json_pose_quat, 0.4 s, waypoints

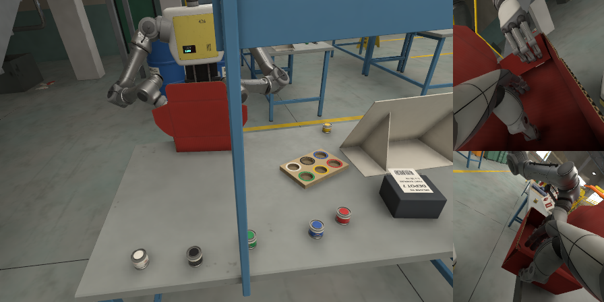R 501 -92 852, 3 15 -99, 20 97 16, 51, tips 13 17 134, 25 84 136, 7 85 135, -11 85 132. L 580 41 817, 1 -1 -100, -11 99 -1, 90, tips 10 3 134, 25 -103 136, 7 -104 134, -11 -105 131. Base. Camera 1621 50 1409, -84 3 -54, 8 99 -8
{"right": {"position": [0.501, -0.092, 0.852], "rotation": [0.008, 0.101, 0.992, 0.079], "gripper": 0.051, "thumb": [0.013, 0.017, 0.134], "index": [0.025, 0.084, 0.136], "middle": [0.007, 0.085, 0.135], "ring": [-0.011, 0.085, 0.132]}, "left": {"position": [0.580, 0.041, 0.817], "rotation": [0.006, -0.055, 0.998, -0.005], "gripper": 0.090, "thumb": [0.010, 0.003, 0.134], "index": [0.025, -0.103, 0.136], "middle": [0.007, -0.104, 0.134], "ring": [-0.011, -0.105, 0.131]}, "base": [0.000, 0.000, 0.000]}

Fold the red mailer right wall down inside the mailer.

{"right": {"position": [0.501, -0.094, 0.842], "rotation": [0.001, 0.094, 0.995, 0.024], "gripper": 0.043, "thumb": [0.013, 0.026, 0.133], "index": [0.025, 0.079, 0.135], "middle": [0.007, 0.083, 0.134], "ring": [-0.011, 0.079, 0.132]}, "left": {"position": [0.579, 0.043, 0.805], "rotation": [0.001, -0.056, 0.998, -0.001], "gripper": 0.089, "thumb": [0.010, 0.001, 0.134], "index": [0.025, -0.104, 0.135], "middle": [0.007, -0.104, 0.135]}}
